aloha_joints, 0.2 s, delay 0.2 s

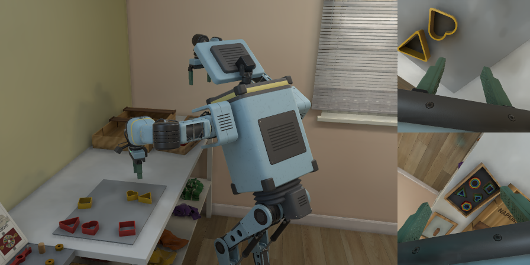R joints 145 3 -71 73 -67 115 -100, 432 20 411, 0 0 -100, 0 100 0, 110. L joints 93 119 -76 131 94 -77 -93, 242 520 96, -1 0 -100, 96 -26 -1, 57. Torso joints 400. Base. Camera -1098 1235 841, 74 -58 -35, -62 -79 1
[1.624, 2.075, -1.331, 2.279, 1.642, -1.344, -1.617, 0.52, 2.535, 0.058, -1.247, 1.274, -1.165, 2.015, -1.751, 1.00, 0.400, 0.000, 0.000, 0.000]

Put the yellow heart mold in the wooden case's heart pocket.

[1.630, 2.164, -1.471, 2.154, 1.631, -1.243, -1.809, 0.52, 2.542, 0.056, -1.244, 1.268, -1.164, 2.019, -1.753, 1.00, 0.398, 0.000, 0.000, 0.000]
